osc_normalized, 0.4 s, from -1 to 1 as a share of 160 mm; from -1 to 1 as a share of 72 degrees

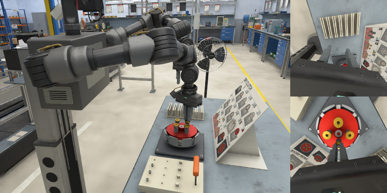R 541 19 133, 0 0 -100, -79 61 0, 9. L 520 277 222, 0 0 -100, 90 -43 0, 46. Base. Camera 493 -869 575, -15 92 -36, 99 15 -2

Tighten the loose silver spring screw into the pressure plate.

[0.000, 0.006, 0.000, -0.002, -0.002, -0.360, 0.57, 0.000, 0.000, 0.000, 0.000, 0.000, 0.000, 0.17, 0.000, 0.000, 0.000]
